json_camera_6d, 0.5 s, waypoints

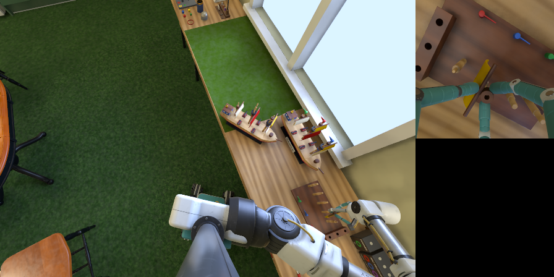R 673 390 985, 0 37 93, -32 -88 35, 17, tips 0 -15 199, 12 7 199, -13 7 199. Base. Camera 1191, -1 -36 -93
{"arm": {"position": [0.673, 0.390, 0.985], "rotation": [-0.948, 0.297, -0.116, -0.319, -0.881, 0.349], "gripper": 0.017, "thumb": [0.000, -0.015, 0.199], "index": [0.012, 0.007, 0.199], "middle": [-0.013, 0.007, 0.199]}, "base": [0.000, 0.000, 0.000]}

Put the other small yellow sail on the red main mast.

{"arm": {"position": [0.603, 0.285, 0.900], "rotation": [-0.915, 0.378, -0.143, -0.405, -0.851, 0.335], "gripper": 0.002, "thumb": [0.000, -0.012, 0.197], "index": [0.007, 0.004, 0.197], "middle": [-0.009, 0.005, 0.197]}, "base": [0.000, 0.000, 0.000]}
